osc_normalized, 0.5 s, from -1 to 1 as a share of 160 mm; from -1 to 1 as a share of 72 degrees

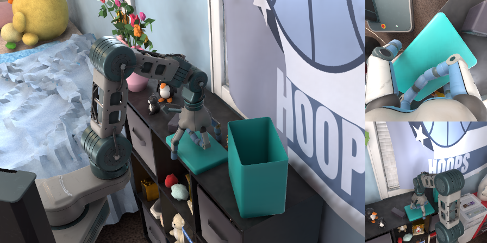R 415 -314 19, 0 0 -100, 71 -70 0, 152, tips 0 -86 158, 7 0 129, 0 85 158, -7 0 129. Camera -782 -682 1051, 76 26 -60, 27 -96 -7

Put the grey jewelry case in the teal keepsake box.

[0.020, 0.023, 0.208, 0.000, 0.000, -0.028, -0.94, 0.000, 0.000, 0.000, 0.000, 0.000, 0.000, 0.000, 0.000, 0.000, 0.000, 0.000, 0.000]
